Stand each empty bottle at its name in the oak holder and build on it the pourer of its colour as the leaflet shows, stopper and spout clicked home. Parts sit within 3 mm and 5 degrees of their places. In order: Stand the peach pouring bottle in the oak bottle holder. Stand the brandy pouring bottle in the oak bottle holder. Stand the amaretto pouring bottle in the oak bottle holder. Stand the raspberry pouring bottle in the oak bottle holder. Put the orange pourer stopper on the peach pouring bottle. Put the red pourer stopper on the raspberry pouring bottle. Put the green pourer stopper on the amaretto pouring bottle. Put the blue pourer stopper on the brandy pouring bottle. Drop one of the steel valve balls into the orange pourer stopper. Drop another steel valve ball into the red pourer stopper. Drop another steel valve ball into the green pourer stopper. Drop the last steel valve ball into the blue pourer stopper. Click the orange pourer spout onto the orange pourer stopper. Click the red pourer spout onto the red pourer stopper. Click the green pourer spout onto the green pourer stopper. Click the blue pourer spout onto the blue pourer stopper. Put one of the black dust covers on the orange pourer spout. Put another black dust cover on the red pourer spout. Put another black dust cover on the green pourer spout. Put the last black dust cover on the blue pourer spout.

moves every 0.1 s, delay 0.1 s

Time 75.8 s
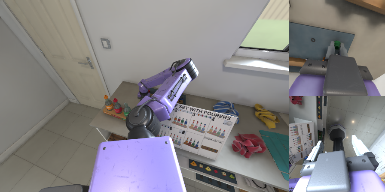C546 R611566222500600500509500400094e559517156 L500664389500600500405500530018e547553346 E585546

L498475498e506489491
L493460493e507480486
L488451488e505475484
L480447481500499500500e504474483
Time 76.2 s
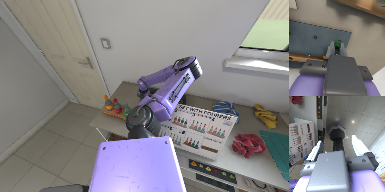C546 R611566222500600500509500400094e559517156 L497650387500600500405500530018e549547342 E585546

L475446477e503475483
L470447473499498500500e501477485
L467449470e498479487
L465452468499498500500e497482490
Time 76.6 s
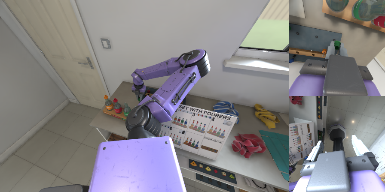C546 R611566222500600500509500400094e559517156 L489633379500600500404500528018e550539336 E585546

L463454466e495485493
L462456465499498500500e493487497
L462461465e491490501
L466475468499498500500e490495507
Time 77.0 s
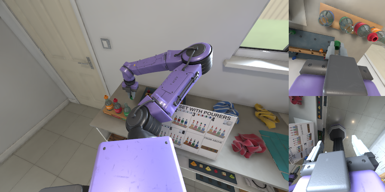C546 R611566222500600500509500400094e559517156 L476618367500600500403500526018e548534334 E585546

L471491474
L482506483
L491513493
L498512498
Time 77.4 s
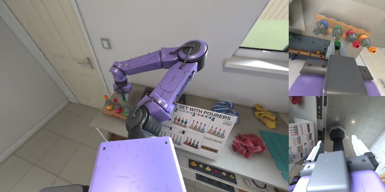C546 R611566222500600500509500400094e560517156 L469617360500600500403500525018e544534338 E585546

L500508500
L500503499
hold
hold
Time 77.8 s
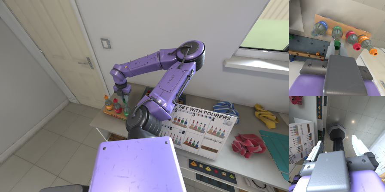C546 R611566222500600500509500400094e559517156 L468619360500600500403500525018e544534339 E585546

hold
hold
L500504500
L499507499
L499510499
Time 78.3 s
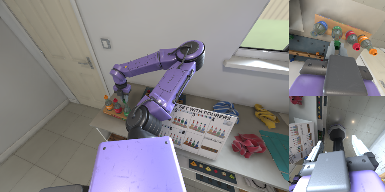C546 R611566222500600500509500400094e559517156 L468620360500600500403500525018e543534339 E585546

L499511499
L500511500
L500512500
L500513500
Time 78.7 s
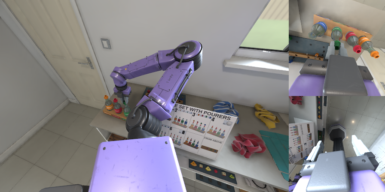C546 R611566222500600500509500400094e559517156 L468624360500600500403500525018e542535341 E585546

L500513500e498506506
L500513500
L500512500
L500512499
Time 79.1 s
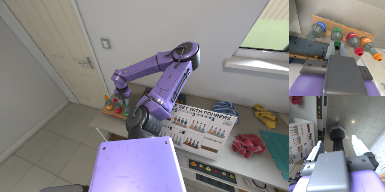C546 R611566222500600500509500400094e559517157 L468627360500600500403500525018e541536343 E585546

hold
hold
hold
hold
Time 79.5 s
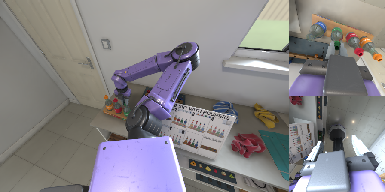C546 R611566222500600500509500400094e559517157 L468627361500600501403500525018e541536343 E585546

hold
L500506500
L500500500
L499498500
L499496500
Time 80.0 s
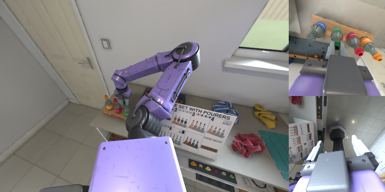C546 R611566222500600500509500400094e559517156 L468627360500600500403500525018e542536342 E585546

L500495499
hold
L500497499
hold
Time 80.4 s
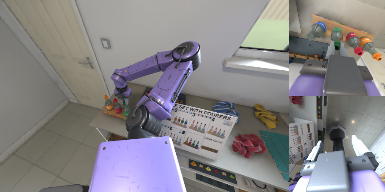C546 R611566222500600500509500400094e559517156 L468626360500600500403500525018e542536341 E585546

hold
L500502500
L500503499
L500503499
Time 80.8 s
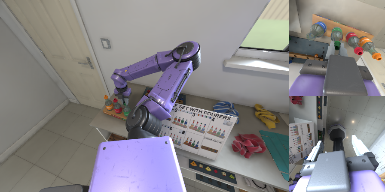C546 R611566222500600500509500400094e559517156 L468626360500600500403500525018e542536341 E585546

hold
hold
hold
L500500500500500500517
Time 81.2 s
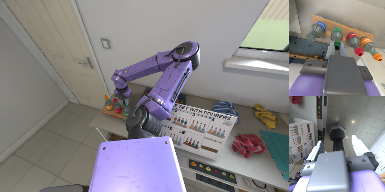C546 R611566222500600500509500400094e559517156 L468627360500600500403500525018e542536342 E585546

hold
hold
hold
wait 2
Le497495498
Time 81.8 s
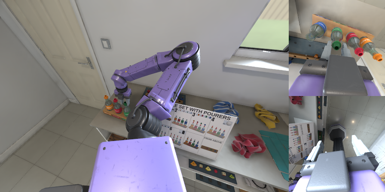C546 R611566222500600500509500400094e559517156 L468627360500600500403500525035e542536342 E585546

Le490483494
Le482472491
Le476466488
L499499499e473465487
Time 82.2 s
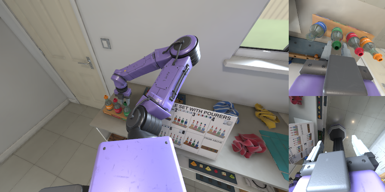C546 R611566222500600500509500400094e559517156 L468627360500600500403500525035e536528339 E585546

Le471467486
Le470469485
Le471474486
hold
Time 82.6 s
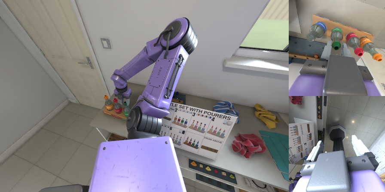C546 R611566222500600500509500400094e559517156 L468627360500600500403500525035e526517334 E585546

L500500500
hold
hold
L501489500
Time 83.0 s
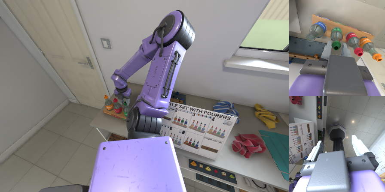C546 R611566222500600500509500400094e559517156 L468627360500600500403500525035e524515333 E585546

L503478501500502500500
L510472505499508500500
L518475509499514501500
L525482513498520501500
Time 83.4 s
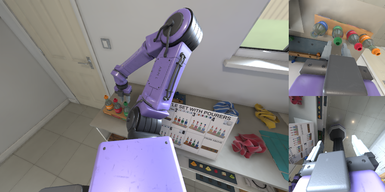C546 R611566222500600500509500400094e559517156 L471619362500600499405500533035e529513328 E585546

L528490515498522501500
L529495517498523500500
L529498517499523500500
L528500516499523500500
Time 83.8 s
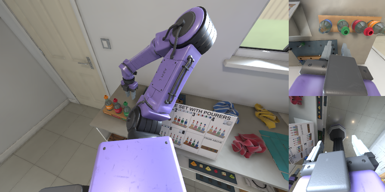C546 R611566222500600500509500400094e559517156 L481616367498600497418500557035e533513322 E585546

L529501515499523500500
L529502515499523501500
L529503516499523501500
L529503517499523501500
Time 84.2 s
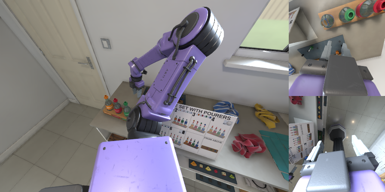C546 R611566222500600500509500400094e559517156 L491617373496600497437500578035e535513320 E585546

L529504516499523500500
L529504516499523501500
L529505516500523501500
L529505516500523501500
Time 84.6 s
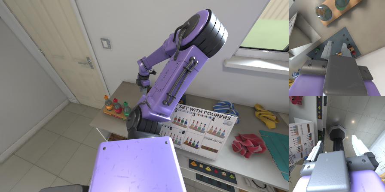C546 R611566222500600500509500400094e559517156 L503618379493600497465500594035e537514320 E585546

L529506516500523501500
L529506516500523501500
L528506516500523501500
L528506517500523501500
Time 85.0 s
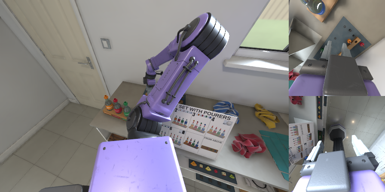C546 R611566222500600500509500400094e559517156 L513621385491600499492500600035e539516321 E585546

L529506517500523501500
L529507517500523501500
L529507516500523501500
L529508516500523501500
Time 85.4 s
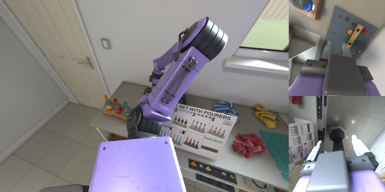C546 R611566222500600500509500400094e559517156 L521623390490599501517501599035e540518323 E585546

L529507516501523501500
L529508517501523501500
L529508517501523501500
L530508517501523501500
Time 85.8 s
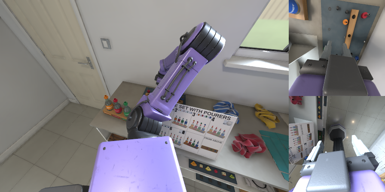C546 R611566222500600500509500400094e559517156 L532626396489599505544501590035e542521326 E585546

L530508517501523501500
L529508517501523501500
L529508517501524501500
L529509516501523500500
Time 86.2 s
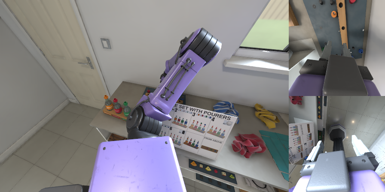C546 R611566222500600500509500400094e559517156 L543629403489599509570501571035e543525329 E585546

L530509516501523500500e506513509
L530509517501523500500e506514510
L530509517502523501500e505515510
L530510517502523500500e502515512
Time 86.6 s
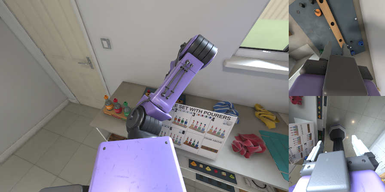C546 R611566222500600500509500400094e559517156 L554632409491599513587501549035e545530333 E585546

L530511517502523500500
L530511517502523500500
L530512516502523500500
L530512516502523500500
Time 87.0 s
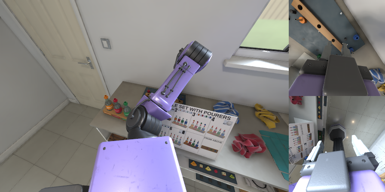C546 R611566222500600500509500400094e559517156 L565636415495598517597501523035e546536338 E585546

L530513516501523500500
L530514517501524500500
L530517517502523499500
L530519517502523499500
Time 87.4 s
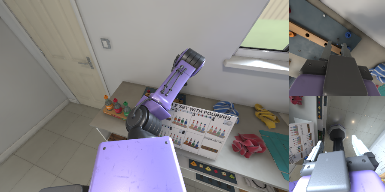C546 R611566222500600500509500400094e559517156 L575642420500598518600501495035e546544343 E585546

L530523515502522499500
L525526513502520499500
L520529511501515499500
L512527507501509499500
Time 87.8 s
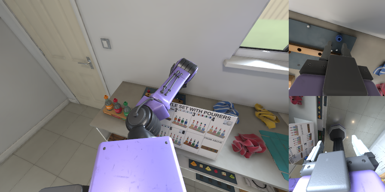C546 R611566222500600500509500400094e559517156 L584651425505598519596501472035e546557348 E585546

L506523503
L502515500
L500508499
hold
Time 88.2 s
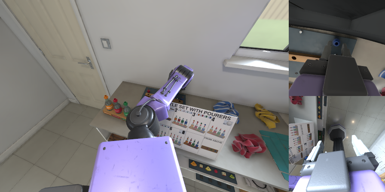C546 R611566222500600500509500400094e559517156 L585656425506598520596500470035e546563349 E585546

hold
L500500500
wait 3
L500507500500501500500
L500514500
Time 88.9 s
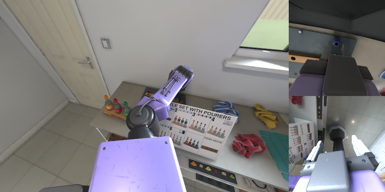C546 R611566222500600500509500400094e559517156 L585656425506598520596500471035e546564349 E585546

L500517500
L500515501
L499511500
L500506500
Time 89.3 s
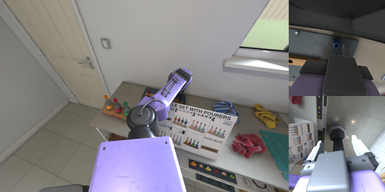C546 R611566222500600500509500400094e559517156 L585662425506598520595500470035e546569350 E585546

hold
hold
hold
hold
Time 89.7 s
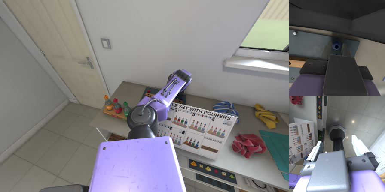C546 R611566222500600500509500400094e559517156 L585663426506598520595500470035e546569350 E585546

L500500500500500500465
hold
hold
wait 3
L498490498500501500500
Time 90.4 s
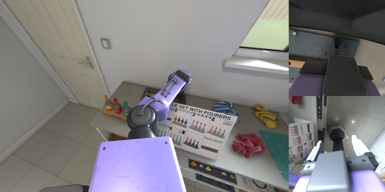C546 R611566222500600500509500400094e559517156 L585663426506598520595500470018e546569350 E585546

L495479495500502500500
L485468488500507499500
L474464480500511500500
L463465473500516500500
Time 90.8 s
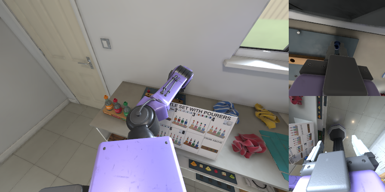C546 R611566222500600500509500400094e559517156 L582656423508598520594500465018e544554349 E585546

L457467468500519501500
L453471465499520501500
L453473464499521501500
L452475464499521501500
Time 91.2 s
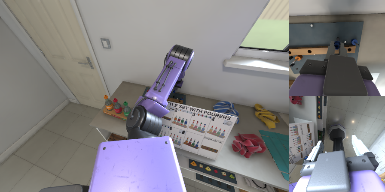C546 R611566222500600500509500400094e559517156 L568644413512598518584500445018e532532346 E585546

L452476464499522501500
L452477463499522501500e458463483
L451478463499522501500e464466478
L451479463499522501500e469469474
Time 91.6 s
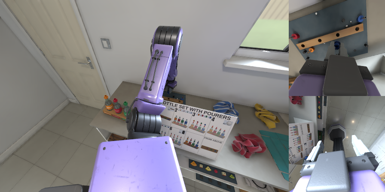C546 R611566222500600500509500400094e559517156 L549635398516598514564500423018e517518340 E585546

L451479463499522501500e480471469
L451480462499522501500e492474465
L451479463500522500500e501476463
L451480463500522500500e504480464
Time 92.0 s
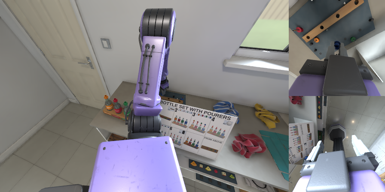C546 R611566222500600500509500400094e559517156 L534629387518598509545500411018e511508329 E585546

L451480463500522500500e504483465
L451480463500523501500e504486467
L451480463499523501500e503489469
L451481464499523501500e503491472
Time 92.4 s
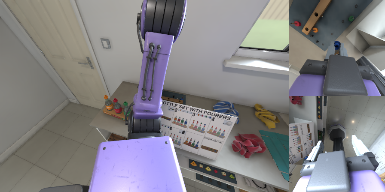C546 R611566222500600500509500400094e559517156 L514621372521598504516501401018e511503317 E585546

L450483463499522500500e508495477
L450484463500522500500e514497482
L452486464500522501500e520501489
L458492469500520501500e521504499
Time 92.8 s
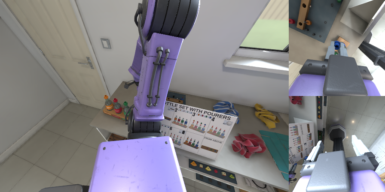C546 R611566222500600500509500400094e559517156 L499616361522598499493501400018e514501309 E585546

L466499475499516501500e519507510
L478508485499510501500e517509518
L489512494e515510520
L496511499e513509517
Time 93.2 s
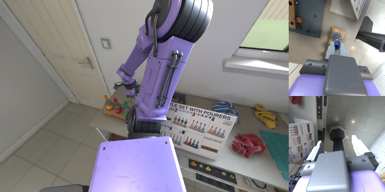C546 R611566222500600500509500400094e559517156 L489616353520598495476500403018e520504314 E585546

L499507500e510507511
Le506504505
hold
hold
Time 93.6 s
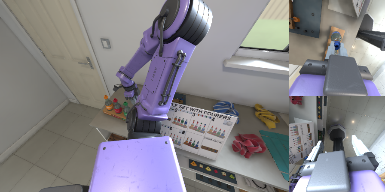C546 R611566222500600500509500400094e559517156 L488618353520598495475500403018e522506317 E585546

hold
hold
L501504500
L502507499
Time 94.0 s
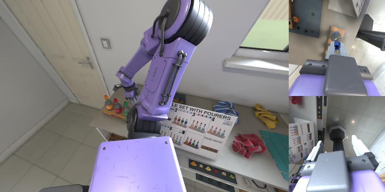C546 R611566222500600500509500400094e559517156 L488619353520598495475500403018e523506317 E585546

L502510499e500503508
L501510499e503505511
L500512500e504507513
L500512500e503507513
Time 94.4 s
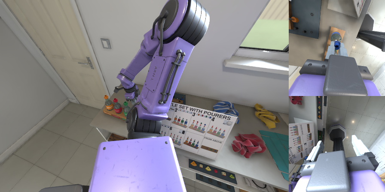C546 R611566222500600500509500400094e559517156 L489623352520598495475500403018e523507320 E585546

L500513500e500506512
L500513500e497505512
L500513499
L500512499
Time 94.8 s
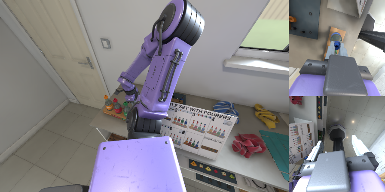C546 R611566222500600500509500400094e559517157 L488626353520598495475500403018e522509325 E585546

L500512500
hold
hold
hold
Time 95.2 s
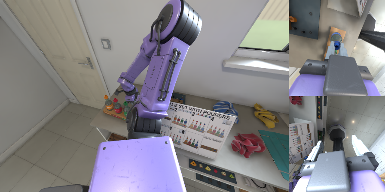C546 R611566222500600500509500400094e559517157 L488626353520598496475501403018e522509326 E585546

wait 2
L501505500
L501500500
L501497500
L500495500
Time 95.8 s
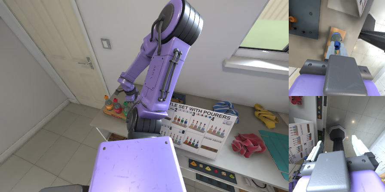C546 R611566222500600500509500400094e559517156 L489626353520598495475500403018e523509323 E585546

hold
hold
hold
hold
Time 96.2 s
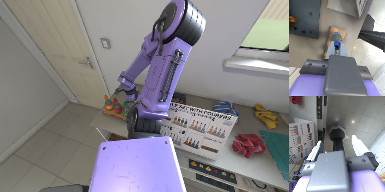C546 R611566222500600500509500400094e559517157 L489625352520598495475500403018e523508323 E585546

hold
L500502500
L500503499
L500503499
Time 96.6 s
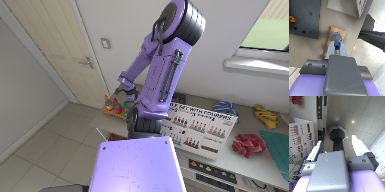C546 R611566222500600500509500400094e559517156 L489626352520598495475500403018e523508323 E585546

hold
hold
hold
L500499500500500500517
